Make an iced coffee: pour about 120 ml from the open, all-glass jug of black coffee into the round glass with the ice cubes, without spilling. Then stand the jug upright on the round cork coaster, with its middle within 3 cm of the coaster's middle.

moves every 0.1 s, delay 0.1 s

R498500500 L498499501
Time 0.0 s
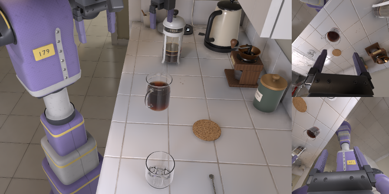C540 R474571387500600500426500433068e419536384 L515594453500600500573500568068e488556502

L498500501
L498502501499500501500
L498506503498501502500
L498510505498502503500
L498514505497503504500
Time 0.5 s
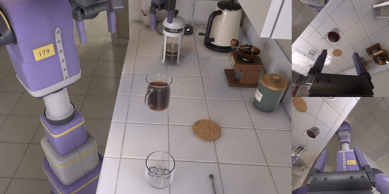C540 R474571386500600500426500433068e419536384 L515595454498600499574502567068e489558503

L496518502496504505500e505519504
L494522499496506506500e507523503
L493525495495509507500e510528500
L491527489495513507500e513532496
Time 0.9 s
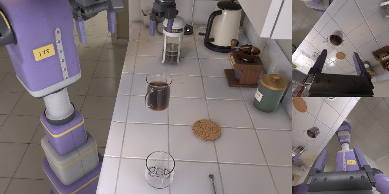C540 R474571387500600500426500433068e419536385 L515604455490599493577512562068e490566505

L488527483496516506500e516531490
L486525478497519505500e517527484
L484522474497523504500e518525478
Re503501500 L483519471498526502500e519519473
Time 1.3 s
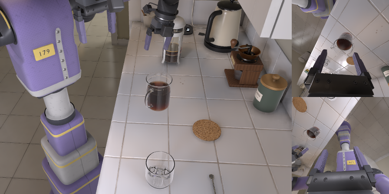C540 R474571387500600500426500433068e419536384 L511616448478597491588524541068e496578501

L483515471500527499500e519511470
L485510472502529496500e518503466
L487507476504528494500e516496465
R497500501 L491503481506527491500e513489467
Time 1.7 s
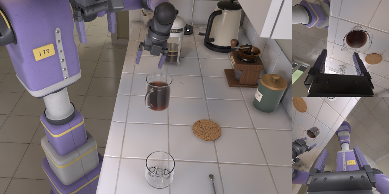C540 R474571387500600500426500433068e419536384 L504623435476597501597524501068e504584488

Re503503501 L496500486507525489500e509484469
L500498491508522488500e505481473
L503495495508519488500e502478476
L506493497508516488500e500478479
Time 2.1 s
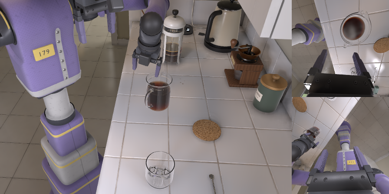C540 R474571387500600500426500433068e419536384 L503624428495598518593511465068e508577475

L508493500508513489500e499482483
L507493501507509491500e498484487
L505493501505506493500e498488490
L503495501503504495500e498491493
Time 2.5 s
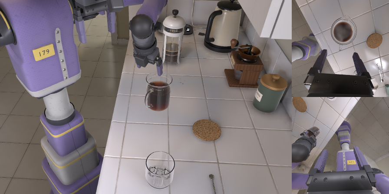C540 R474571387500600500426500433068e419536385 L506622427515595529585502448068e507568468

L501497501502502497500
L499498501
hold
hold
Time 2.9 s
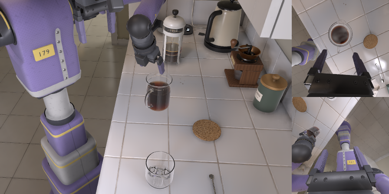C540 R474571387500600500426500433068e419536385 L508620427521593531583500444068e507566467

hold
hold
L497499500
L496499500
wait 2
R493499496 L497502500501500499500
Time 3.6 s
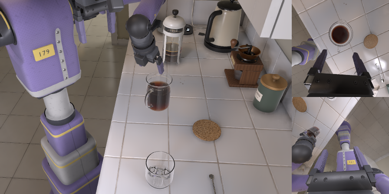C540 R474571387500600500426500433068e419536385 L507620427521593531583500444068e507566466

R487500491 L497506498503500498500
R479500483 L495512495505501497500
R471500476 L493518493507500495500
R465500471e471498482 L492524491509500493500
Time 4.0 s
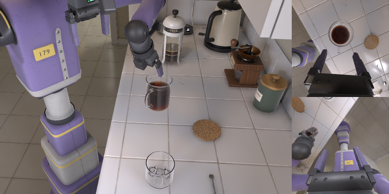C540 R469571382500600500426500433068e414535381 L507624426524591535583500444068e507566462

R462499469e469500483 L491527490510500492500
R464499471e472504484 L491524492510500493500
R469499474e477505487 L493519493508501495500
R477500482 L496513496505501496500
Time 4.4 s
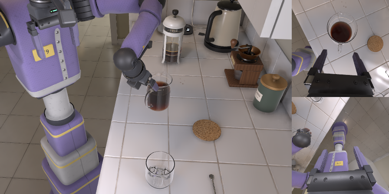C540 R454571369501600500426501433068e399535373 L503635422533581549583500444068e505571446

R486500490 L497508498502500498500
R494499497 L498504500501500499500
R498499501
hold
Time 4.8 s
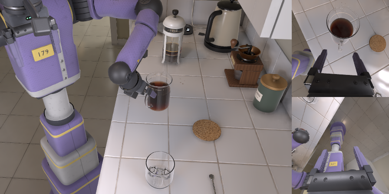C540 R448571363500600500426500433068e393536370 L502639420536576553583500444068e503575440

hold
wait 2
R498499501 L500499501
L501499502
R498499502 L500499502
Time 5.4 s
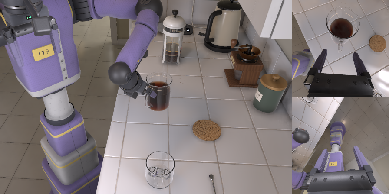C540 R448571363500600500426500433068e393536370 L502639420536577553583500444068e503575440

hold
hold
hold
L500503502
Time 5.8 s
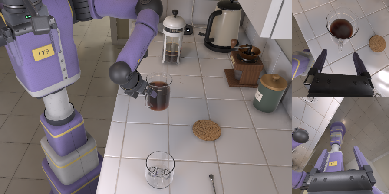C540 R447571363500600500426500433068e393536370 L503639421536577553583500444068e504575440

L502507505
R499500501 L504514508
L505520510
L506523512
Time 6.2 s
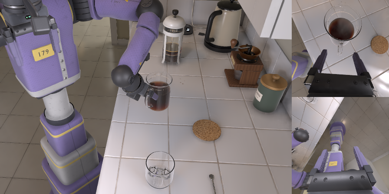C540 R447571363500600500426500433068e393536370 L504644423536576553583500444068e504577441

L506522512500500500481
L505517509
L503512506
L501508505499500500500e501508503
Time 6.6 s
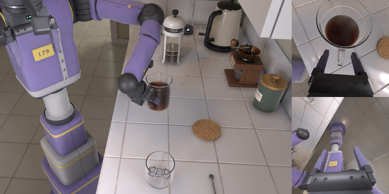C540 R448571363500600500426500433068e393536370 L507653427536576554583500444051e505582443

L501506504e501510504
hold
hold
L499500501
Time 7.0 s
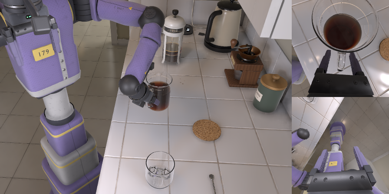C540 R448571363500600500426500433068e393536370 L508656428536577553583500444049e506585445

L499500501500500500460
L499499501500500500460
L499499501500500500460
L499499501500500500460
L499499501500500500472
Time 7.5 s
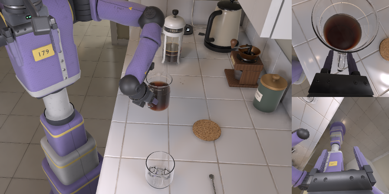C540 R447571363500600500426500433068e393536370 L508656428536577553583500444028e506585445

hold
hold
hold
L499498501
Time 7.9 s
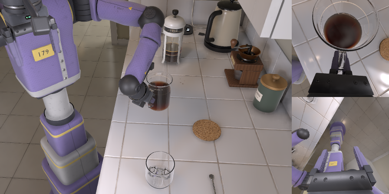C540 R447571363500600500426500433068e393536370 L508656428536577553583500444008e506585445

L499496501
L499492501
L499487501
L499483501
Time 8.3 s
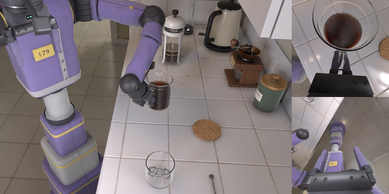C540 R448571363500600500426500433068e393536370 L508655428535578552583500444008e506584446

L498481500
L498483500
L498489500
L499493500
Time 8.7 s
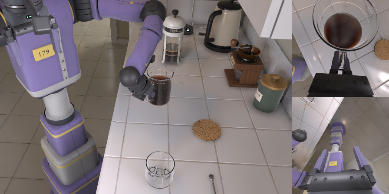C540 R448571363500600500426500433068e393536370 L508648428535577553583500444008e507581448

hold
hold
L498498500502500498500
hold
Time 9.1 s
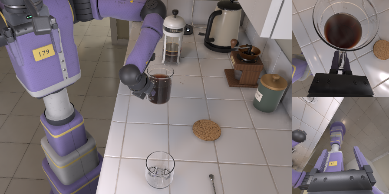C540 R448571363500600500426500433068e393536370 L508647428535578552583500444008e507580448

hold
L497497499501502499500
L496497497502503499500
L493497493502505499500
